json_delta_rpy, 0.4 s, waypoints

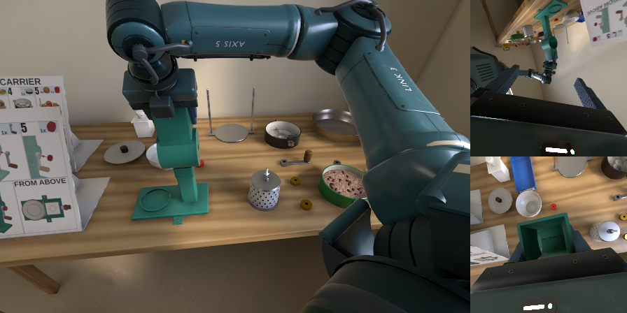R 487 -177 255, 45 -26 -85, -50 -87 0, 66. L 338 300 294, 27 -94 -23, 90 16 41, 110. Base. Head -36 39. Camera 95 -49 467, 63 -46 -63, -59 -81 0

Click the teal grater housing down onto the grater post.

{"right": {"position": {"x": -0.6, "y": -0.8, "z": 3.0}, "rotation": {"roll": -0.3, "pitch": 0.1, "yaw": 0.1}, "grip": 0.51}, "left": {"position": {"x": 2.9, "y": -1.1, "z": 0.0}, "rotation": {"roll": 0.1, "pitch": 0.2, "yaw": 0.0}}, "base": {"forward": 0.1, "left": 0.2, "turn_left": 0.0}}
